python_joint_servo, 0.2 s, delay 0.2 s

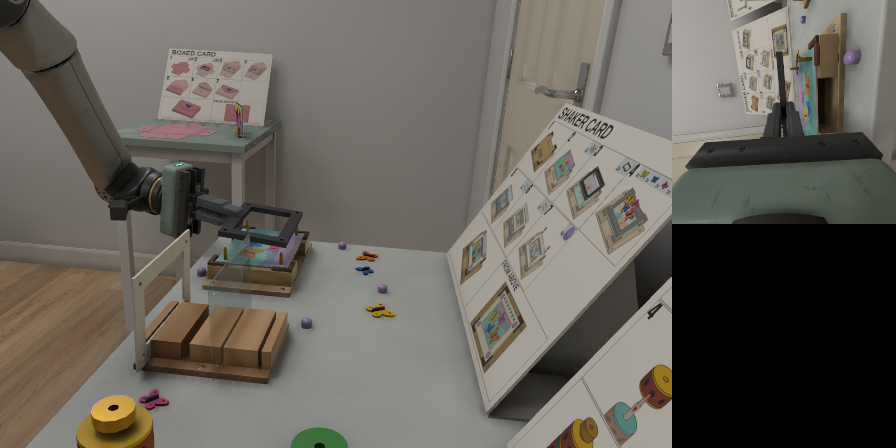R joints 5 66 -1 81 -77 90 56, 564 -274 76, -28 -95 -10, 1 10 -99, 7. Torso joints 467. Base. Camera -217 -504 342, 94 9 -32, 11 -99 5
arm.servo_j([0.090, 1.146, -0.021, 1.418, -1.346, 1.574, 0.978])
arm.gripper.move(0.007)
torso.move(0.467)
base.move(0.000, 0.000, 0.000)

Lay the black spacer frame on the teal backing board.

arm.servo_j([0.088, 1.172, -0.023, 1.397, -1.344, 1.577, 0.972])
arm.gripper.move(0.000)
